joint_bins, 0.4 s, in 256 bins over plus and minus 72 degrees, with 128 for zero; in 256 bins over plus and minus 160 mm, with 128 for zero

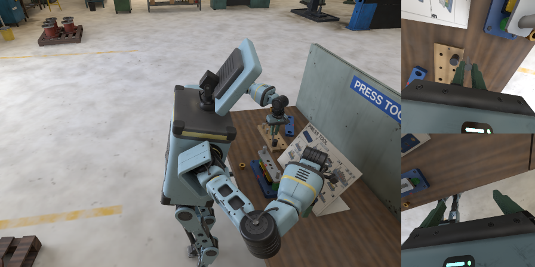R joints 131 73 -101 122 107 -100 50, 345 -350 315, 0 1 -100, 0 -100 -1, 110. L joints 99 52 -92 104 88 -87 -32, 458 270 165, 0 0 -100, -100 -10 0, 17. Torso joints 505. Base. Camera -54 -941 1087, 5 80 -60, 100 -6 0

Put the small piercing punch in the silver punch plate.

128 128 128 128 128 128 128 255 132 110 131 136 132 124 155 0 128 128 128 128
